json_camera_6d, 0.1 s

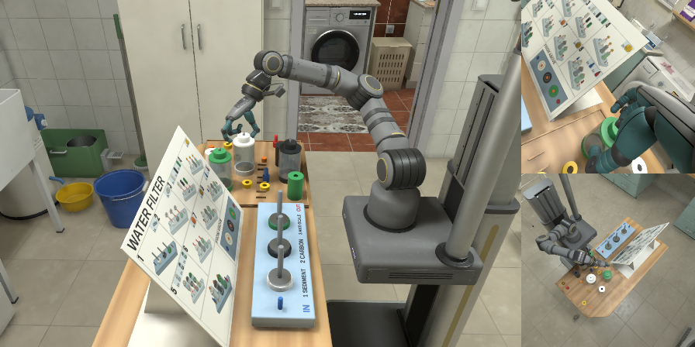R -52 -91 1065, 10 92 39, -90 25 -35, 36, tips 13 6 94, 13 73 95, 5 37 62. Base. Camera 684, 0 -84 -55
{"arm": {"position": [-0.052, -0.091, 1.065], "rotation": [0.420, 0.317, -0.851, -0.902, 0.247, -0.353], "gripper": 0.036, "thumb": [0.013, 0.006, 0.094], "index": [0.013, 0.073, 0.095], "middle": [0.005, 0.037, 0.062]}, "base": [0.000, 0.000, 0.000]}

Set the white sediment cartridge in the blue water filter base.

{"arm": {"position": [-0.101, -0.111, 1.125], "rotation": [0.389, 0.436, -0.812, -0.921, 0.217, -0.324], "gripper": 0.036, "thumb": [0.013, 0.006, 0.094], "index": [0.013, 0.073, 0.095], "middle": [0.005, 0.037, 0.063]}, "base": [0.000, 0.000, 0.000]}
